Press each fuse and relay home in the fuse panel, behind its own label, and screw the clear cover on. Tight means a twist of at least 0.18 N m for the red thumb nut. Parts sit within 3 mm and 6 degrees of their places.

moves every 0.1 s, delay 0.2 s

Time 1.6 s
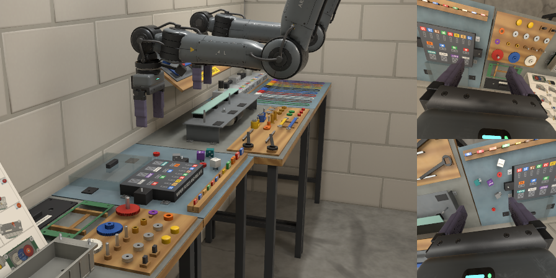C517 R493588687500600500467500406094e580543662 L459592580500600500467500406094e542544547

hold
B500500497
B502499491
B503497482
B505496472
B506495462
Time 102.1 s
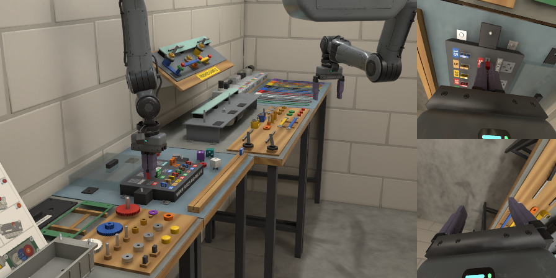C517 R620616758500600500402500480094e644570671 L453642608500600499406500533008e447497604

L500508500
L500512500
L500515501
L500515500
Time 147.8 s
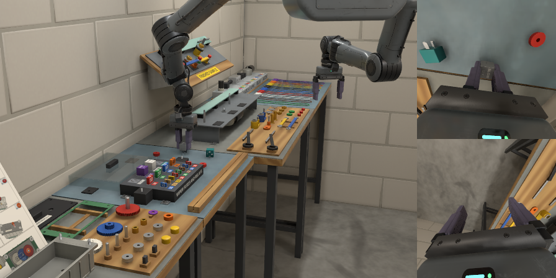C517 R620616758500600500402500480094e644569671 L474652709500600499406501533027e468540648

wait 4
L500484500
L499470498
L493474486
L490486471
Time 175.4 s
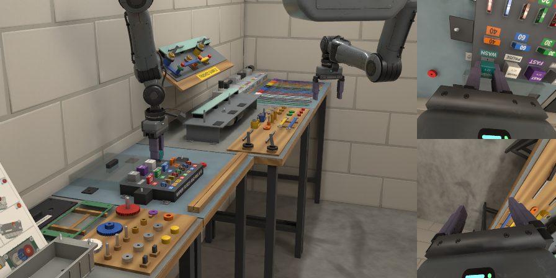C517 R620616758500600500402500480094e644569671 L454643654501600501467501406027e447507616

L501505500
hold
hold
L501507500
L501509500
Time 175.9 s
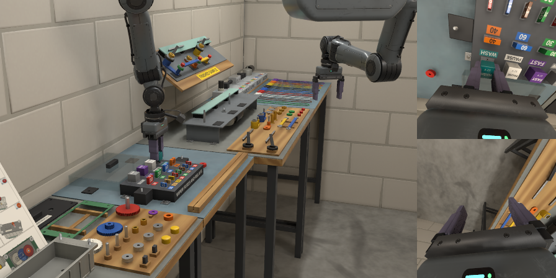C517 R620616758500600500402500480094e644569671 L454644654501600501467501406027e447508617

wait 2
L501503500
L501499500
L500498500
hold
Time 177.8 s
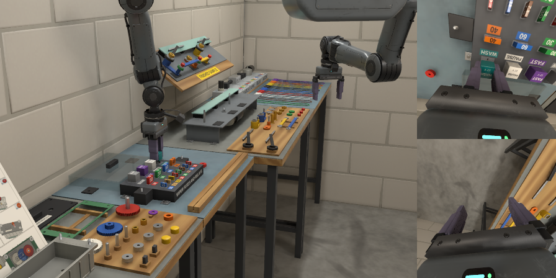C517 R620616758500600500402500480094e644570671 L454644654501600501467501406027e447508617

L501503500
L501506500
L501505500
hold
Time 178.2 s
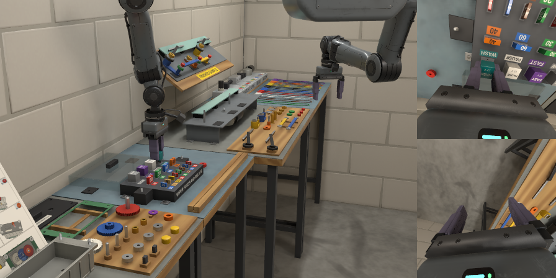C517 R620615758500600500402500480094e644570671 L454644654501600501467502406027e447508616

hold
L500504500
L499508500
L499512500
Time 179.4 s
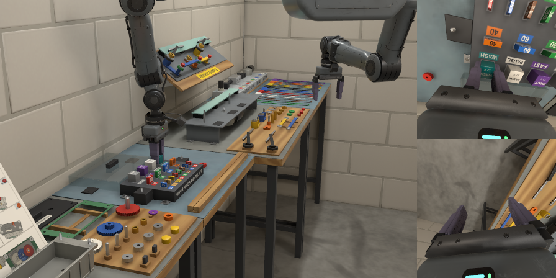C517 R620616758500600500402500480094e644569671 L454646654501600500467501406027e448510619

hold
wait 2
L499499500500500500515
hold
hold
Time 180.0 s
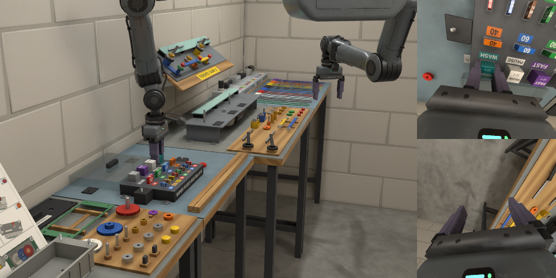C517 R620615758500600500402500480094e644569671 L454646654501600501467501406027e448510618

hold
hold
hold
hold
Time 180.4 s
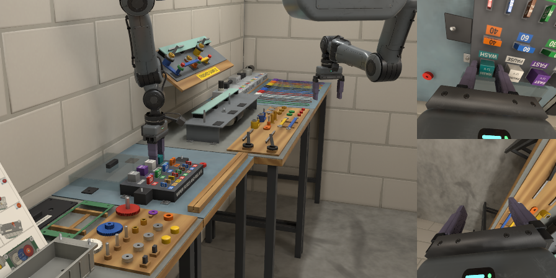C517 R620615758500600500402500480094e644569671 L454646654501600501467501406042e448510618

hold
L501487500
L498475499500502500486
L484479497500513500500
L470490496500526500500
L458496495500538500500
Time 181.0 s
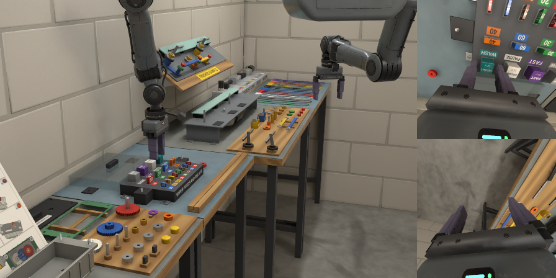C517 R620615758500600500402500480094e644569671 L454641653501600501466501406042e447506616

L448498494500546500500
L446502493500550500500
L451507493500551500500
L461507495500549500500
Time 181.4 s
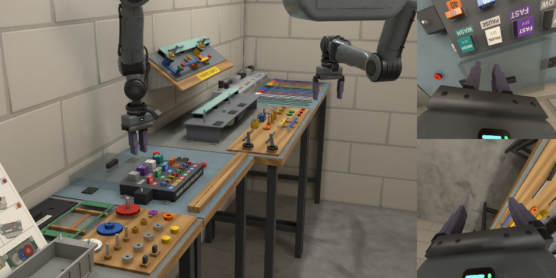C517 R620616758500600500402500480094e644569671 L436638651501600500422501437028e446503614

L472506497501545500500e501508513
L485507498500536500500
L496507500500526501500
L501505499500514501500
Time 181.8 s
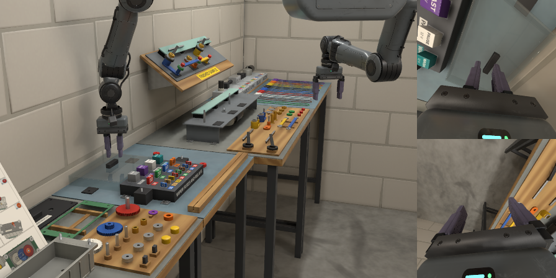C517 R620616758500600500402500480094e644569671 L418640649502600500400502506028e447507619

L500502499
L499500500500500500500
L500500500
hold
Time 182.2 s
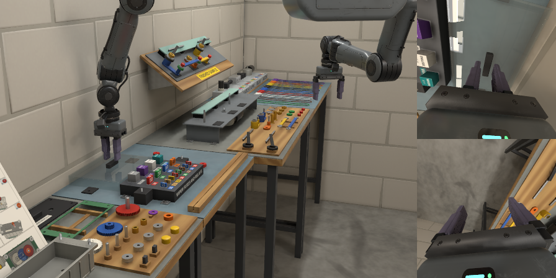C517 R620616758500600500402500480094e644569671 L417642648501600499405501530028e447509621

hold
L500500500
hold
L500501500
L500506501
L499510501
L500512501
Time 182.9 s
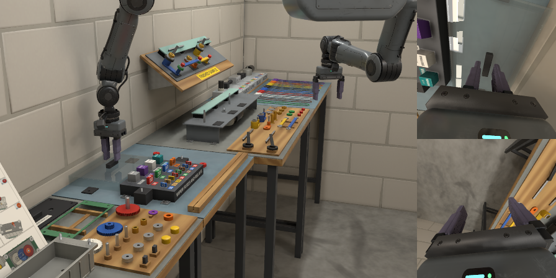C517 R620616758500600500402500480094e644569671 L417643649501600499405501530028e447509621

L500511500
L500506500
hold
hold
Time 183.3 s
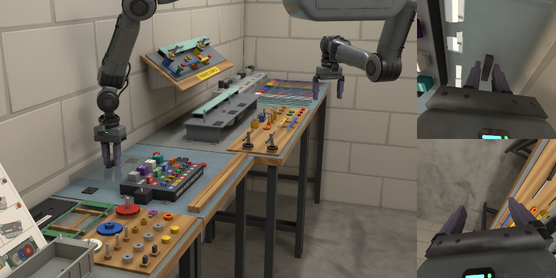C517 R620616758500600500402500480094e644569671 L417648649501600499405501530028e449513624

L500500500500500500472
L500500500
hold
hold
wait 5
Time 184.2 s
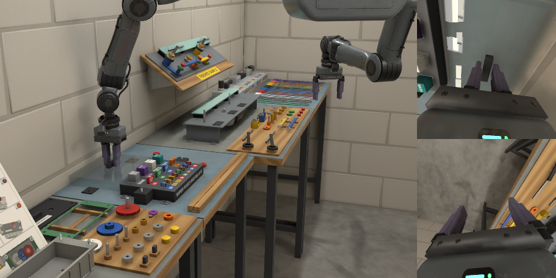C517 R620616758500600500402500480094e644569671 L417648649501600499405501530018e449514624

hold
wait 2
L500482500
L500463500
L497455500
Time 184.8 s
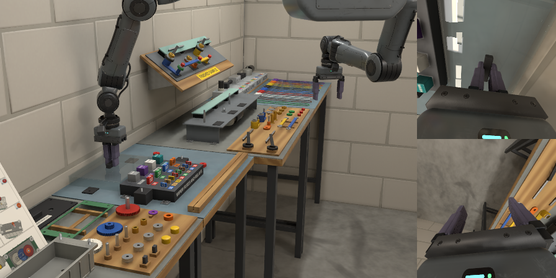C517 R620616758500600500402500480094e644569671 L417647649501600499405501530016e449514624

L501458500
L514472495
L526487488500501500500
L539494481
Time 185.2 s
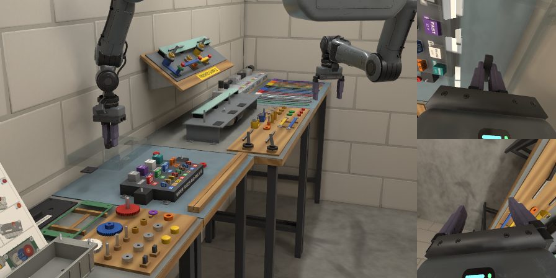C517 R620616758500600500402500480094e644569671 L418629648501600500405501530016e446500614

L547495478
L550497477500501499500
L550500477
L548502477
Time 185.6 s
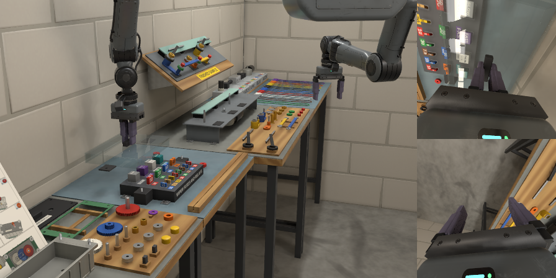C517 R620616758500600500402500480094e644569671 L436626640500600499405500531016e446492605

L545504478500501500500
L536504483
L525506488500501499500
L512514495
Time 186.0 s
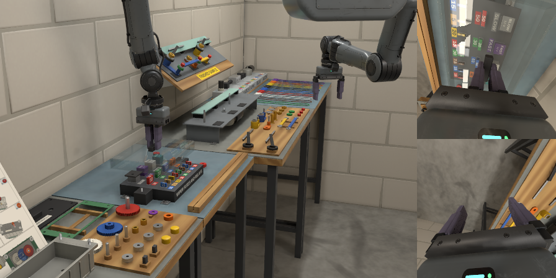C517 R620616758500600500402500480094e644569671 L457628630500600499405501532016e447489601

L504521498
L501514500
L500504500
hold
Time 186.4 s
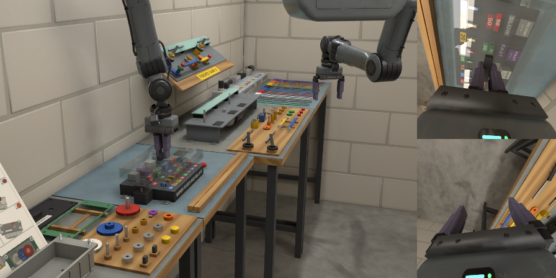C517 R620616758500600500402500480094e644569671 L462635628501600499406502533016e447493604

L499499500
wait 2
L499500500
L500502500
L500504500
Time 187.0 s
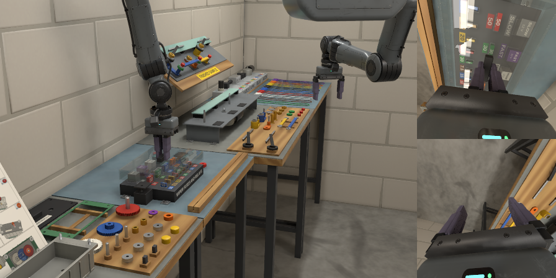C517 R620616758500600500402500480094e644569671 L462635628501600499406501533016e446495605

L500505500
L500507500
L500507500
L500504500
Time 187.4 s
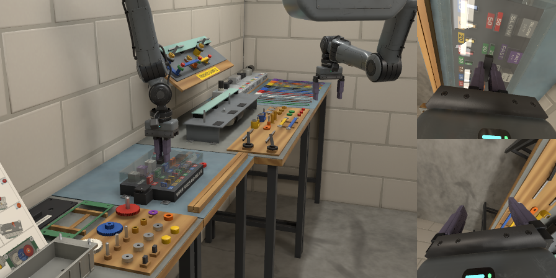C517 R620616758500600500402500480094e644569671 L462637628501600499406501533016e446496606

hold
hold
L500501500500500500512
hold
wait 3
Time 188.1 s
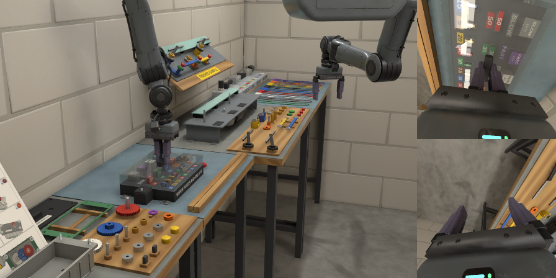C517 R620616758500600500402500480094e644569671 L462639628501600499406501533016e446498607

hold
hold
hold
L500490500
L501480502500500500513
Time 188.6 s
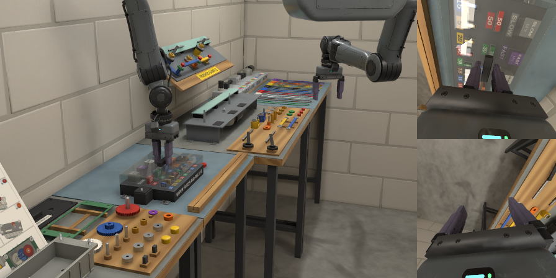C517 R620616758500600500402500480094e644569671 L462639628501600499406501533028e446498607

L508483511500496500500
L519491523500491500500
L529495536500487500500
L533496542500484500500
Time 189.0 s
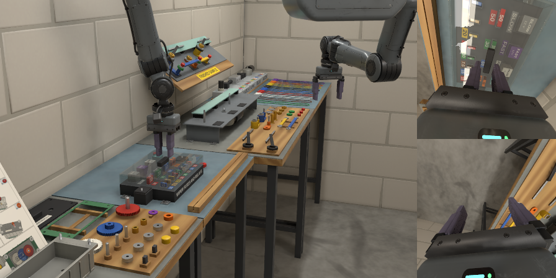C517 R620616757500600500402500480094e644569671 L464633631501600499404501529028e446494604

L535502545500483500500e500525530
L535509545500483500500e502529539
L534511544500483500500
L532514539499483500500
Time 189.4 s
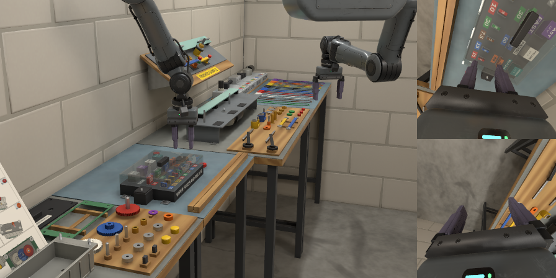C517 R620616757500600500402500480094e644569671 L479633650501600500400501505041e446502613

L525531531500484500500
L518546522500485500500
L510536510500487500500
L503517503500491500500
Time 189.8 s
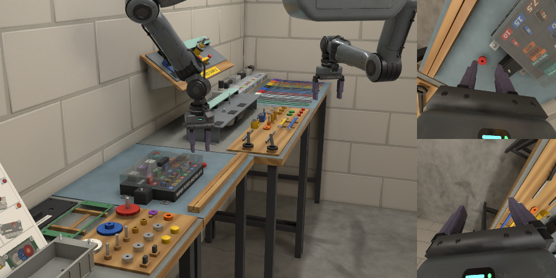C517 R620615758500600500402500480094e644569671 L491644666501600500402501480041e450516631

L498506499
hold
hold
hold
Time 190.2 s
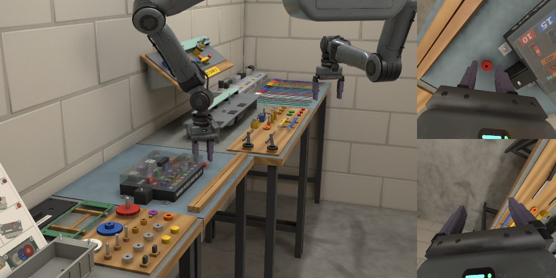C517 R620616758500600500402500480094e644569671 L493651667501600500405501469041e454524636

hold
L500505501
L499509501e503504506
L500511501
L500509501
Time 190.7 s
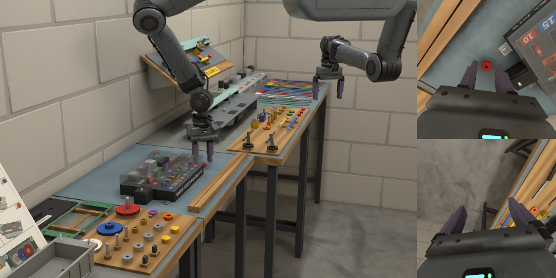C517 R620616758500600500402500480094e644569671 L493653667501600500405501469041e454524636

L500505499
hold
hold
L500500501500499500460
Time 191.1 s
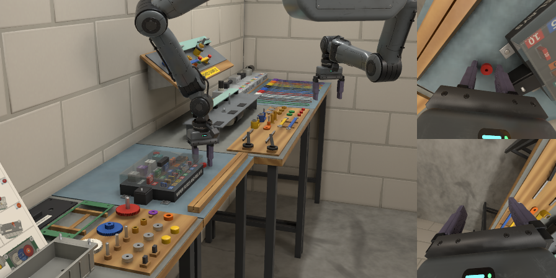C517 R620616758500600500402500480094e644569671 L493656668501600500405501469041e456526638

hold
L500500500
hold
hold
hold
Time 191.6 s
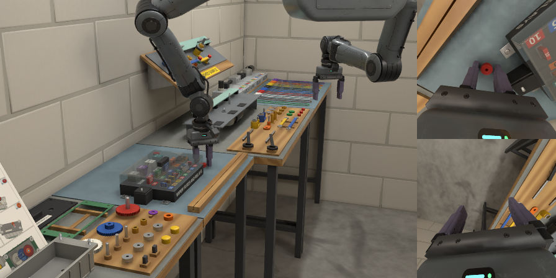C517 R620616758500600500402500480094e644569671 L493656668501600500405501469028e456526638

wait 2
L500491500
L498479500500499500500
L488468498500492500500
L478463496500483500500
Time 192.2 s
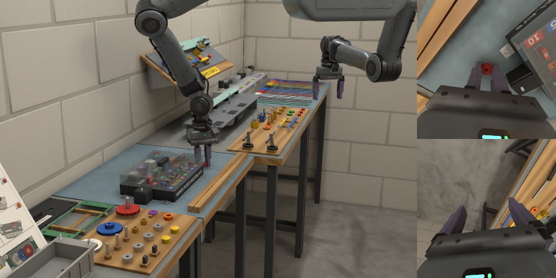C517 R620616758500600500402500480094e644569671 L493654668501600500405501469024e455525637

L469466494500475500500
L466473495500470500500
L471487496500468500500
L479500497500470500500
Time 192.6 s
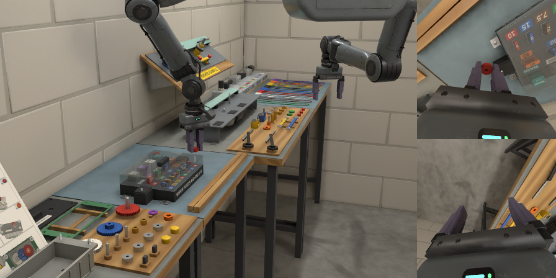C517 R620616758500600500402500480094e644569671 L484639666501600500415501447024e449514628

L489515498500477500500
L497524499500484500500e504512510
L501518500500491500500
hold
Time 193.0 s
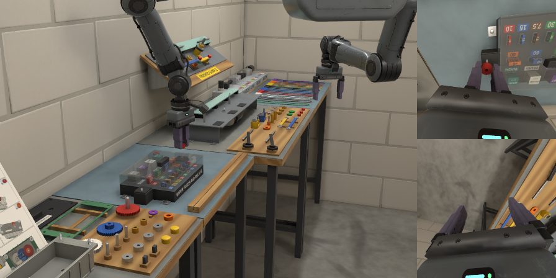C517 R620616758500600500402500480094e644569671 L474639665501600501446501416024e448511623

hold
hold
hold
L500501500
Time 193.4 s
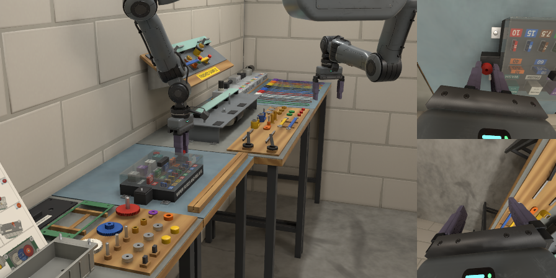C517 R620616758500600500402500480094e644569671 L474643665501600501452501412024e449514626

L500503500
L500505500
L500505500
L500503501
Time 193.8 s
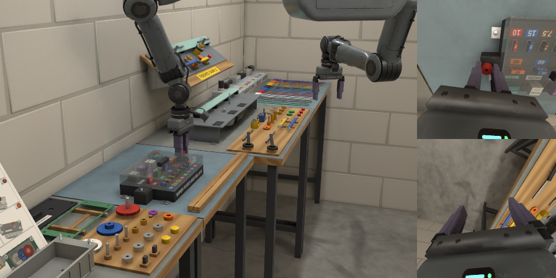C517 R620616758500600500402500480094e644569671 L474644665501600501452501412024e449514626

L500502500
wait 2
L500502500500524500500
L500502500500548500500
L500502500500556500500
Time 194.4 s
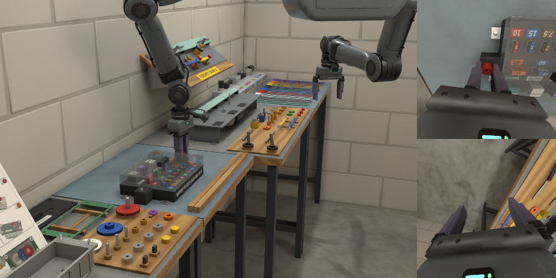C517 R620616758500600500402500480094e644569671 L474645665501600501452501412024e449515626

L500502500500557500500e500498508
L500502500500558500500
L500502500500558500500
L500502500500558499500
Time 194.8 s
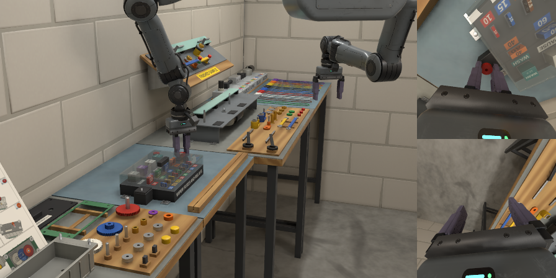C517 R620616758500600500402500480094e644569671 L475645665501600500404501471024e449514628

L500502499500558499500e500497508
L500502499500557500500
L499502499500557500500
L499502499500557499500
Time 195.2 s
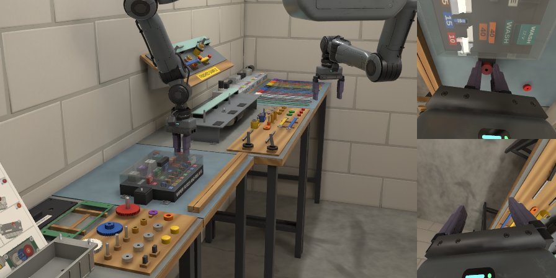C517 R620616758500600500402500480094e644569671 L475645665501600499417501556024e449513631

L499502499500558500500e500496508
L499502499500558500500
L499502500500557500500
L499502500500557500500e500500501
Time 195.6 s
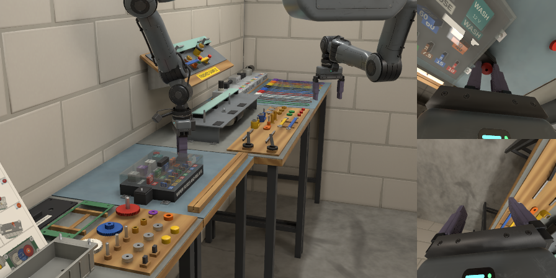C517 R620616758500600500402500480094e644569671 L475645665500600499489501599024e449512633

L498502500500558500500
L498502500500557500500e500501499
L498502500500557500500
L499502501501558500500e500501499
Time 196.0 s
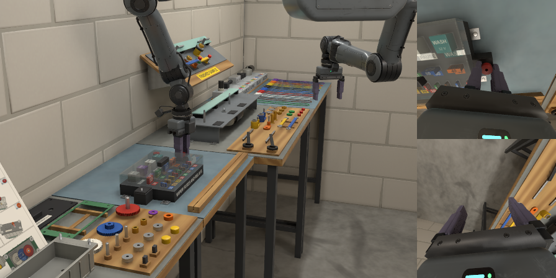C517 R620616757500600500402500480094e644569671 L475645664499600499568501573024e449511635

L499502501501558500500
L499502501500557500500e500500500
L499501501500557500500
L499501501500558500500e500500500
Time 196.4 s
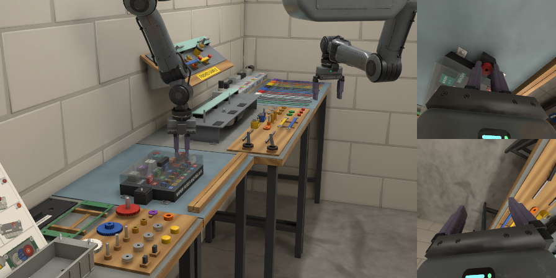C517 R620616757500600500402500480094e644570671 L475645664499600500600501495024e449511634

L499501501500558500500e500502497
L499501501501557500500
L500501501500553499500
L500501501500533500500
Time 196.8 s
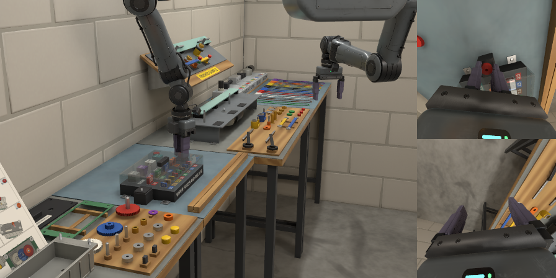C517 R620616758500600500402500480094e644569671 L474645664499600501560501420024e449511634

L500501501500512500500
hold
hold
L500501501500500500510
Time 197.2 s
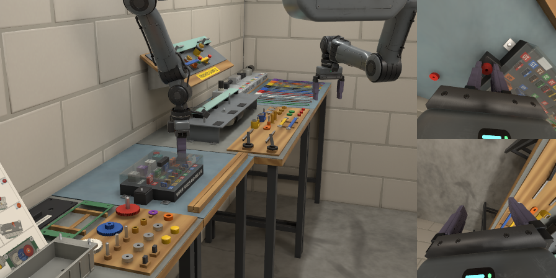C517 R620616758500600500402500480094e644569671 L474645665500600501514501401024e449510634

L500501501500500500506
hold
hold
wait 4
L500500500500496500500
